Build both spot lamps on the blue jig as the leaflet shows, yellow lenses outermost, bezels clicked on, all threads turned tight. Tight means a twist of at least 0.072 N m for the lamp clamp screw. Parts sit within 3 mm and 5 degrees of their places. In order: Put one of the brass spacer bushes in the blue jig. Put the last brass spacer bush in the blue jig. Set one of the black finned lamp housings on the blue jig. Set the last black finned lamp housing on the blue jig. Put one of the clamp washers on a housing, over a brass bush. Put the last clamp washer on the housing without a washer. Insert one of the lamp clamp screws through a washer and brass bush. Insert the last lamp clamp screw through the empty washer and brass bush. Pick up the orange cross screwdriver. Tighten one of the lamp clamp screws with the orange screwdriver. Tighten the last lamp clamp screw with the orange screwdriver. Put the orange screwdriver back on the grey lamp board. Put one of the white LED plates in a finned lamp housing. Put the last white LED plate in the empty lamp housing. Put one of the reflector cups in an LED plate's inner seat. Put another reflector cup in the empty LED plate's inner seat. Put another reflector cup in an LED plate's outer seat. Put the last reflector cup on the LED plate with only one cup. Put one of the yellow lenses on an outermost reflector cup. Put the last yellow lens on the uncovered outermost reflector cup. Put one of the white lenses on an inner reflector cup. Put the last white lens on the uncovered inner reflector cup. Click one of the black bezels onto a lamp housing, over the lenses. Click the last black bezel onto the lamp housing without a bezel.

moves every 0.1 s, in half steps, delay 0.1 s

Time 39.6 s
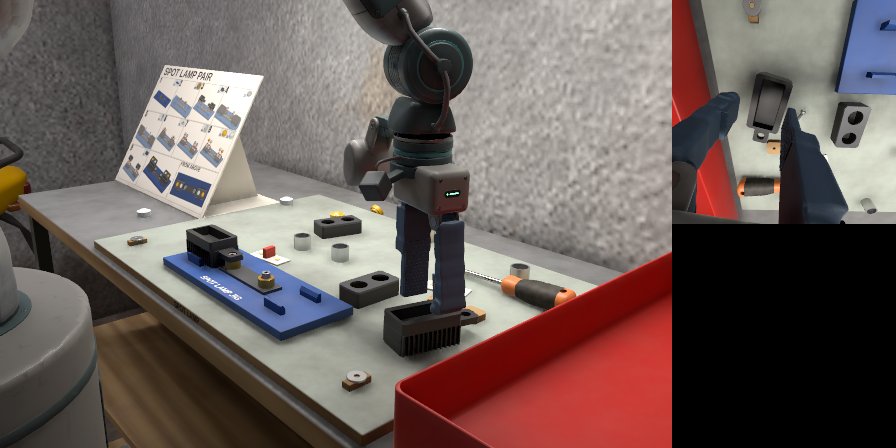C518 R523577418499600500459500591054e459444403

R498520502
R498526502
R498524500
R498518500
R498512500
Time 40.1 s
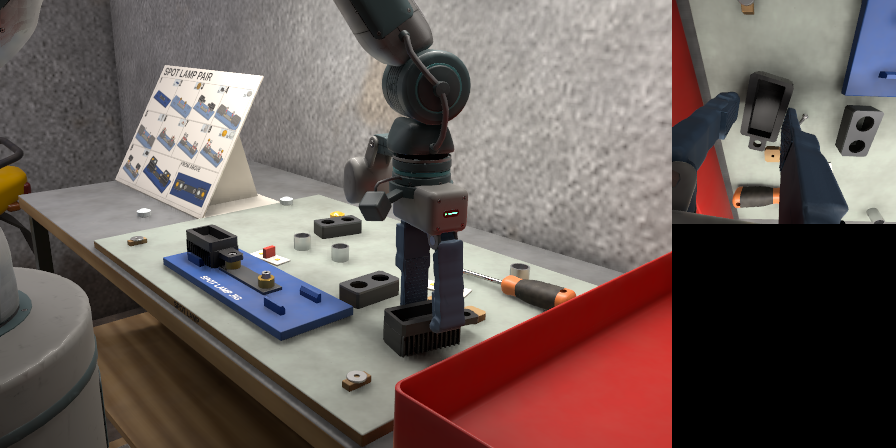C518 R523583418500600499459500591054e462446404

R500504498
R499498496
hold
hold
R498496500502500500482
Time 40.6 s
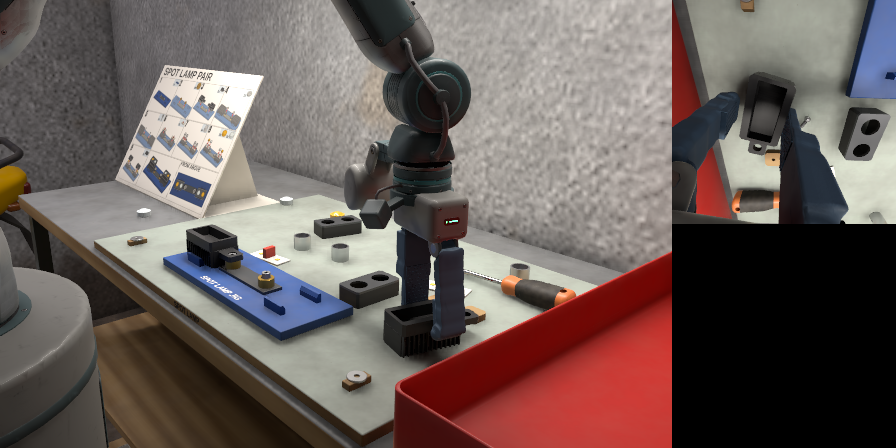C518 R523584418500600500459500591054e463447404

hold
hold
hold
hold
hold
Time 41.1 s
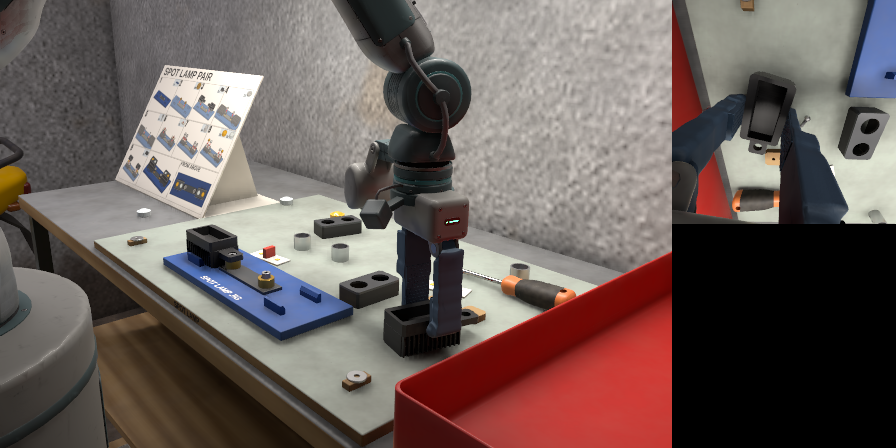C518 R524584418500600501459500591045e463447404

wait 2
R496488499
R494476499498498498500
R482462504498488498500
R467454509496476501500
R451456511494456501500
R443464513492440500500
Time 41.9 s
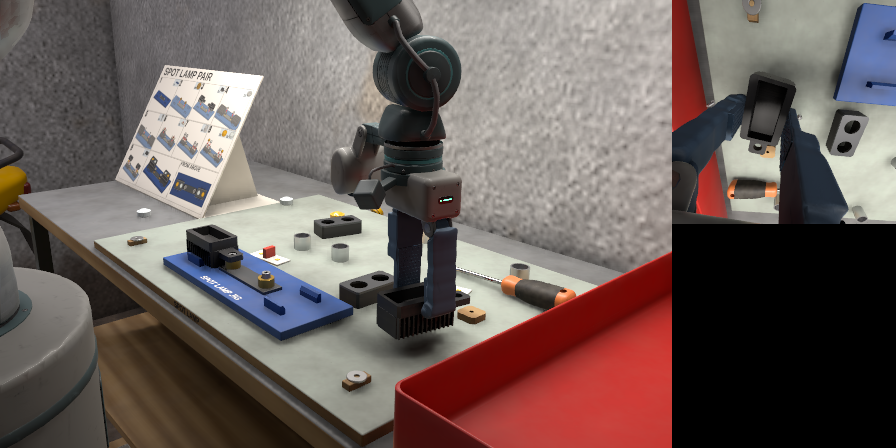C518 R520578418501600499451501587045e457443404

R442472515492432500500
R442478515490428502500
R443482513490428502500
R445486512490430502500
R445488512490430502500
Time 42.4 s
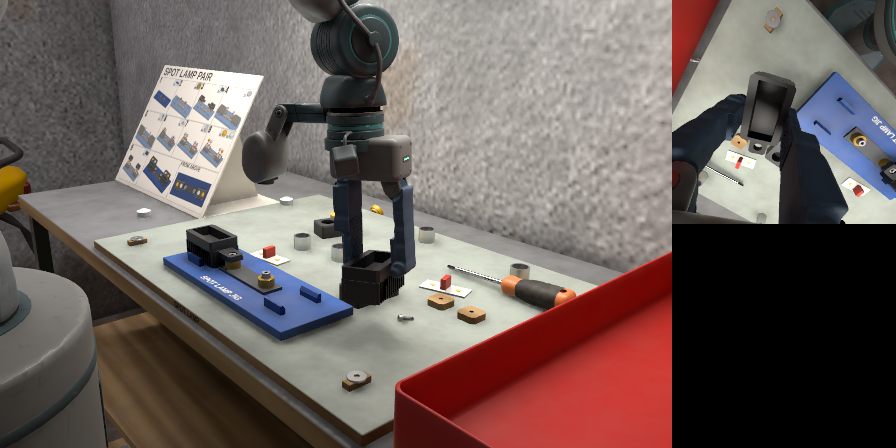C518 R505571422503600492408506539045e443435405

R444490515491430504500
R444492515491430504500
R444494515491430504500
R443498513491432504500
R445504512491436504500
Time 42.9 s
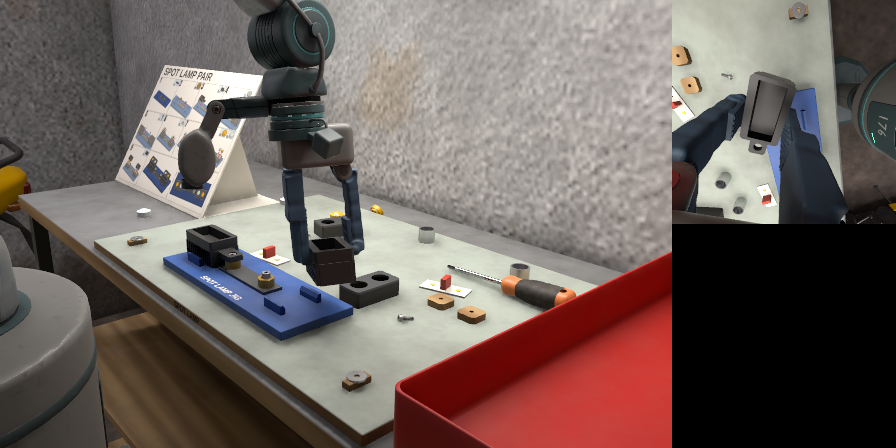C518 R489570426508599486406503466045e431431407

R454510512492450502500
R461514511496468501500
R477514505498486500500
R492512500
R498506498500500500500
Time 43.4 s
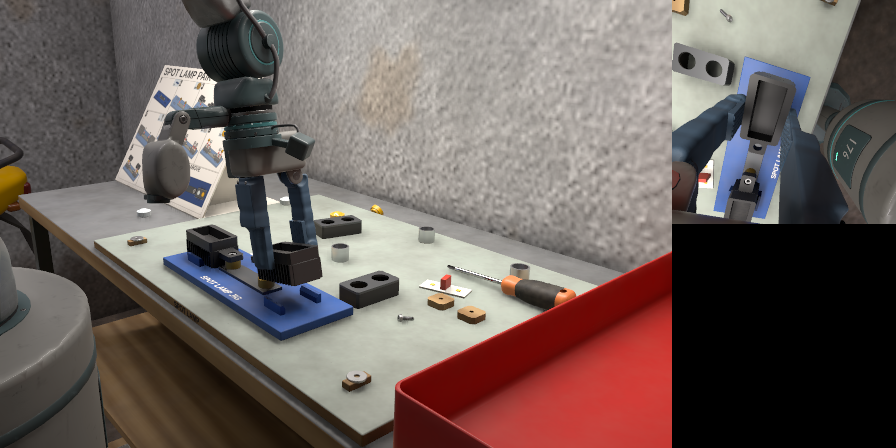C518 R479573429511598484422499437045e429431409

hold
hold
hold
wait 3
R500496498
hold
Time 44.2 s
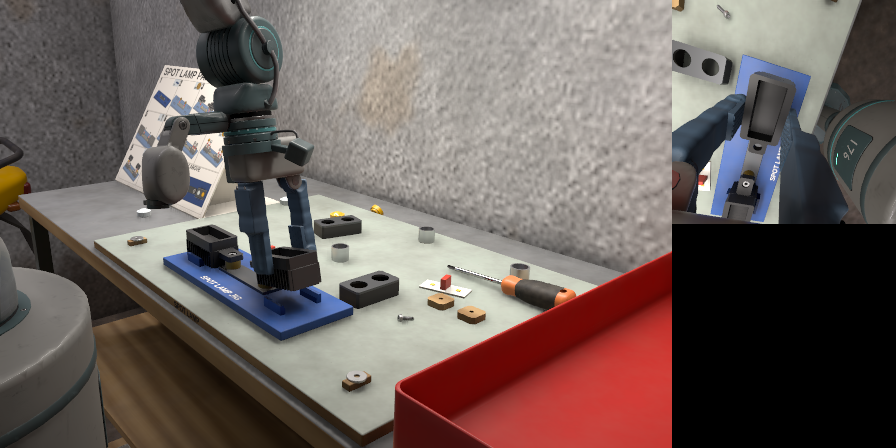C518 R479574429511598484422498437045e430431409

hold
hold
R502502500
R504506501
R504506501
R500502500
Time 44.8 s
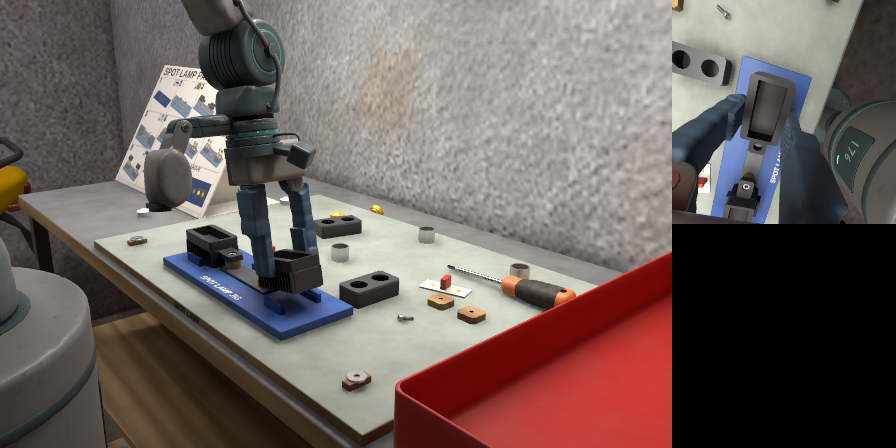C518 R480575429511598484423498437045e431432410

R500500498
R501498496
R503498495
R501498496502500500500
R501502496510500506500
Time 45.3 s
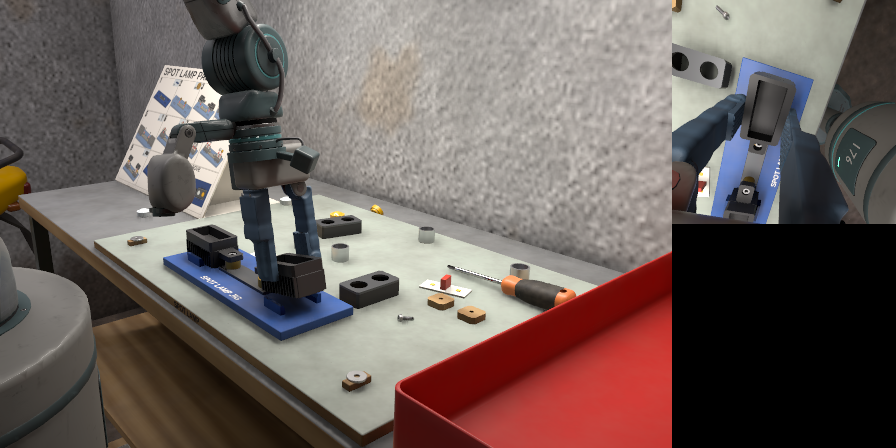C518 R481576428510598485423498437045e432432410

R501506496515500513500
R501508496518500514500
R501508496517500513500
R500504498512502506500
R500502500
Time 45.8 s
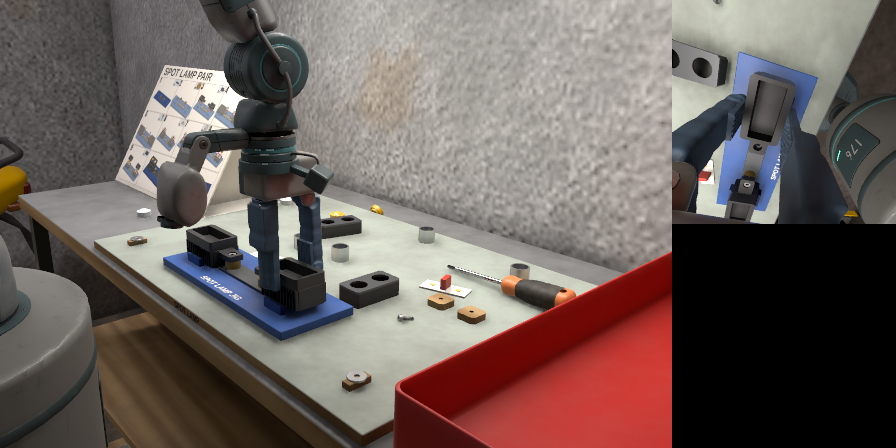C518 R481579428499600499423499436045e437433407

R498502500
R498502500
R498500500500500500500
R498500498
hold
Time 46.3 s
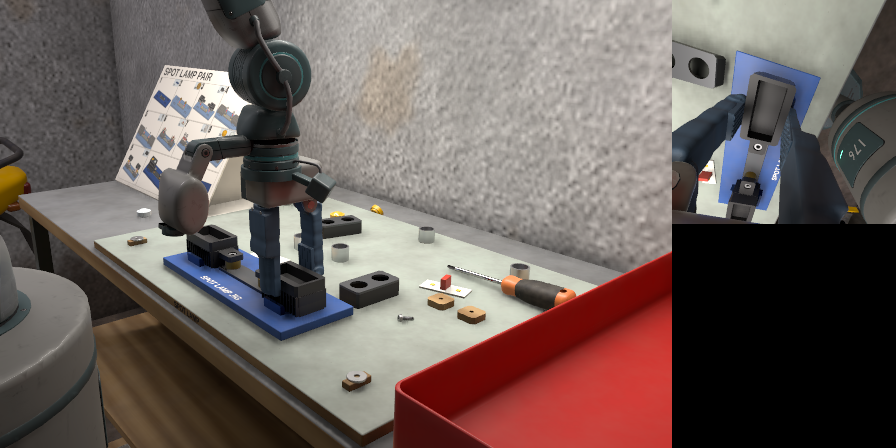C518 R481580428499600499423499437045e438434407

hold
hold
R498498500500500500510
R498498500500500500509
hold
hold
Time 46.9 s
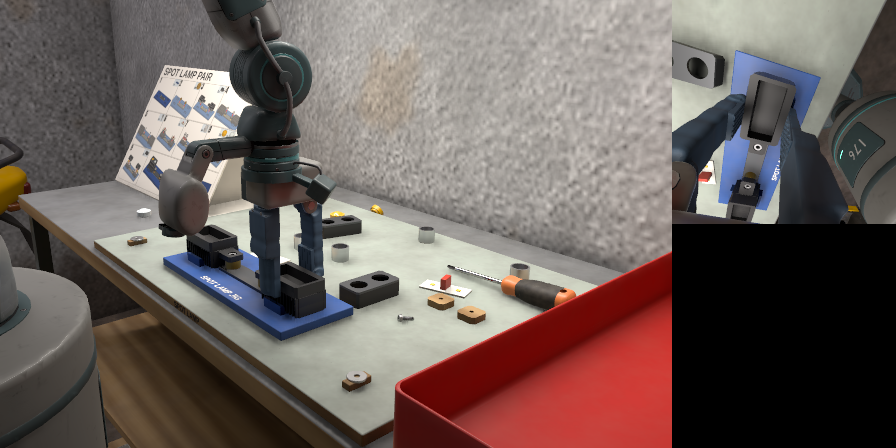C518 R481581428499600500423499437046e438434408

hold
hold
hold
R498496498
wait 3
R498488498
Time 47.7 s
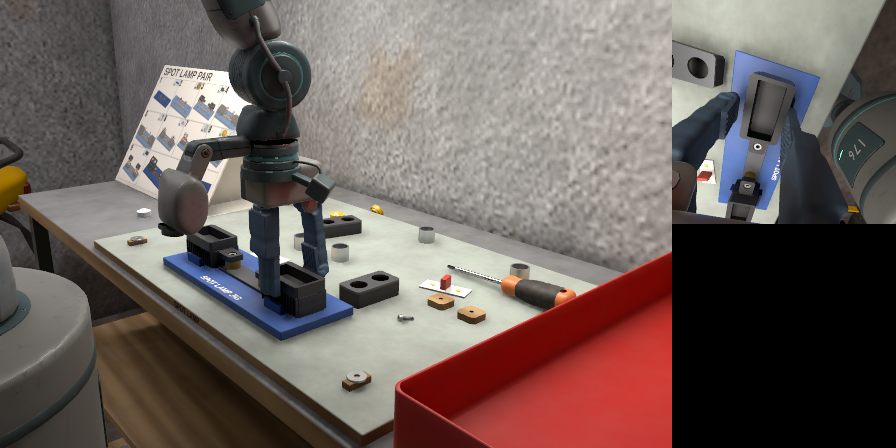C518 R481580428499600500423499437054e438434407

R498476498
R498458498
R499448496500504500500
R511454475500524502500
R525468455501546506471
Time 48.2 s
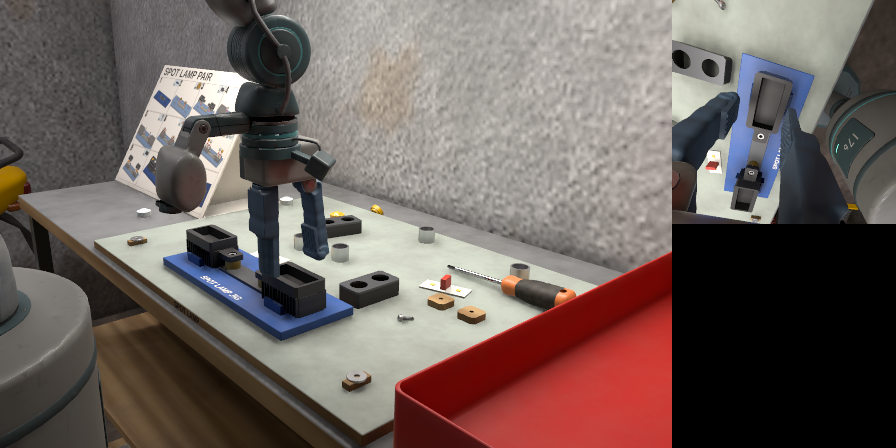C518 R481572428499600500422499438054e431431404

R531482448502560508500
R527494449500568508500
R526502451500570508500
R526506453500570508500
R526508451500568510500
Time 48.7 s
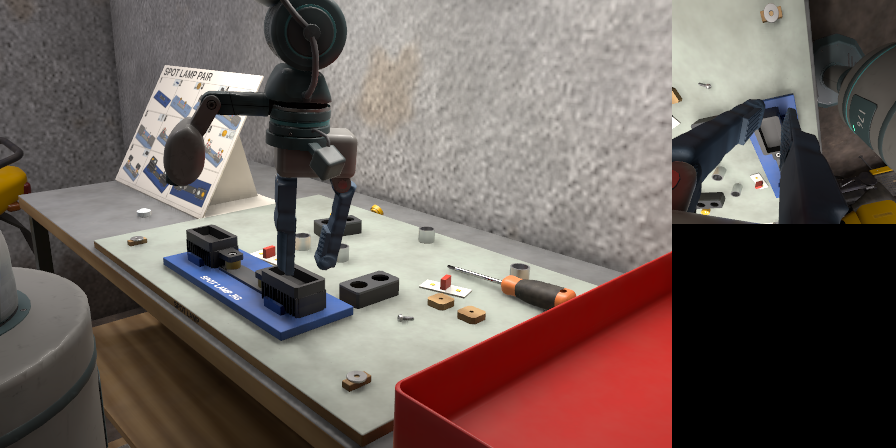C518 R488569415493600503401493489025e434431398

R524512452502568510500
R526514453502568508500
R526518453500568510500
R526526453500566510500
R526534453502560508500
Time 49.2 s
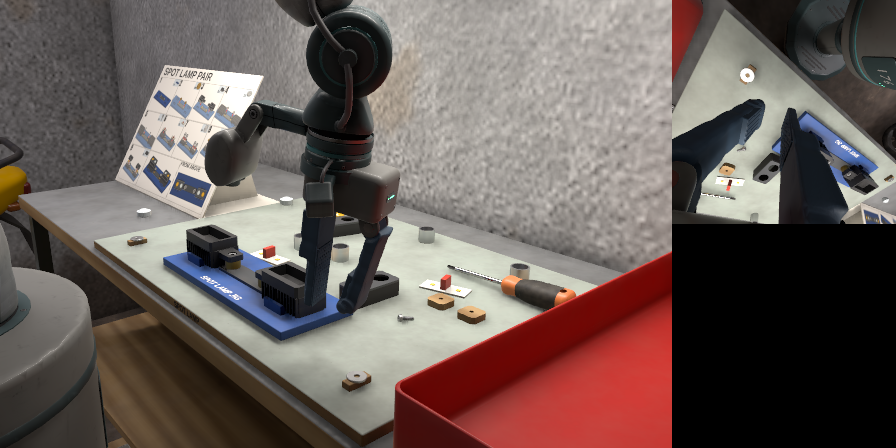C518 R496573402487599511416483552025e445435392

R520536463501542506500
R513534475498524502500
R506524488
R499514496500502500500
hold
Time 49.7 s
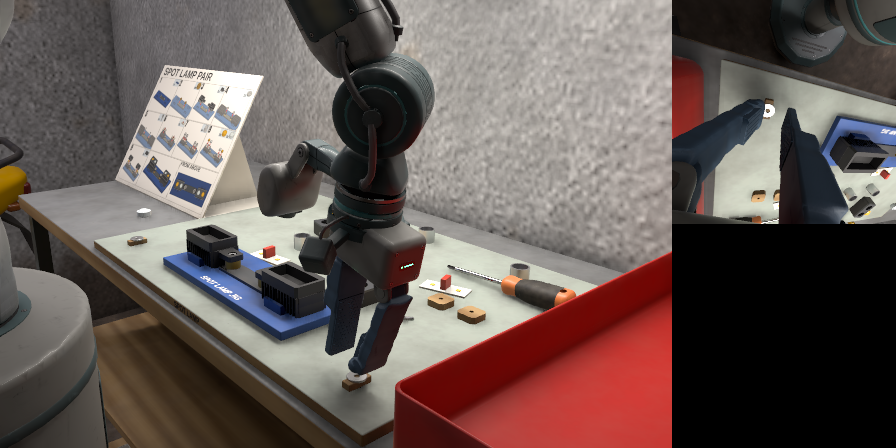C518 R502582393487598516440479577025e455441386

R498500500
hold
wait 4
R496496501
hold
hold
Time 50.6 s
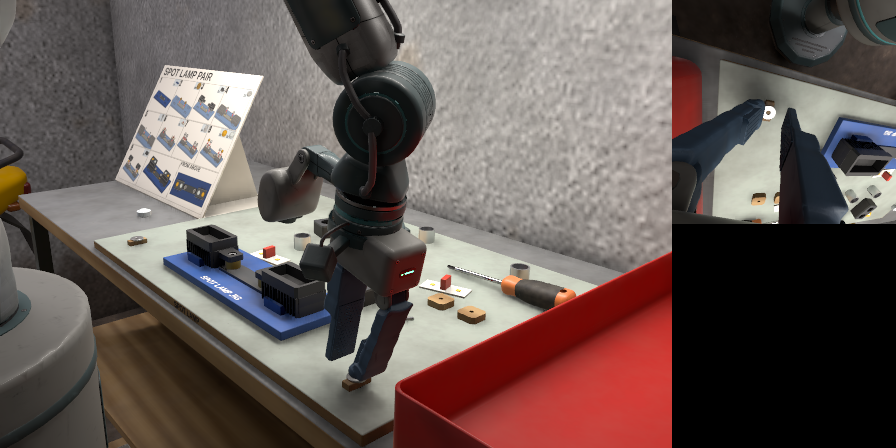C518 R501583393486598517440479577025e456441386

hold
R500500500
R502504500500498498500
R506506499
R504506499
R502506500
